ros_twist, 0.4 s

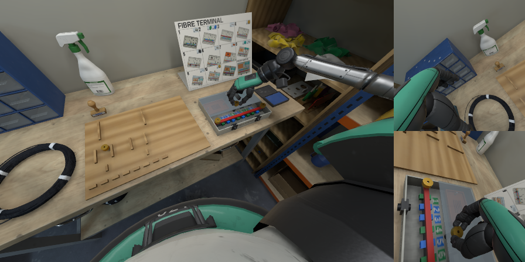R 456 -333 962, 0 1 -100, 50 87 1, 15, tips 15 34 123, 23 63 124, 5 65 124, -10 40 62, -21 39 56. L 361 378 1302, 0 -1 -100, -99 -16 0, 96, tips 15 12 123, 21 -106 124, 4 -106 125, -13 -107 122, -28 -104 102. Base. Head -18 52. Camera 95 -23 1363, 54 -19 -82, -30 -95 2

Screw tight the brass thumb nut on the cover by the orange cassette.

right_twist: {linear: {x: -0.001, y: 0.002, z: 0.000}, angular: {x: 0.00, y: 0.00, z: -0.22}}
right_gripper: {position: 0.000}
right_thumb: {thumb_x: 0.000, thumb_y: 0.000, thumb_z: 0.000}
right_index: {index_x: 0.000, index_y: 0.002, index_z: 0.000}
right_middle: {middle_x: 0.002, middle_y: -0.001, middle_z: 0.002}
right_ring: {ring_x: 0.000, ring_y: 0.000, ring_z: -0.006}
right_little: {little_x: -0.001, little_y: 0.000, little_z: -0.004}
left_twist: {linear: {x: 0.000, y: 0.000, z: 0.000}, angular: {x: 0.00, y: 0.00, z: 0.00}}
left_gripper: {position: 0.096}
left_thumb: {thumb_x: 0.000, thumb_y: 0.000, thumb_z: 0.000}
left_index: {index_x: 0.000, index_y: 0.000, index_z: 0.000}
left_middle: {middle_x: 0.000, middle_y: 0.000, middle_z: 0.000}
left_ring: {ring_x: 0.000, ring_y: 0.000, ring_z: 0.000}
left_little: {little_x: 0.000, little_y: 0.000, little_z: 0.000}
cmd_vel: {linear: {x: 0.000, y: 0.000}, angular: {z: 0.000}}
head: {pan: 0.00, tilt: 0.00}
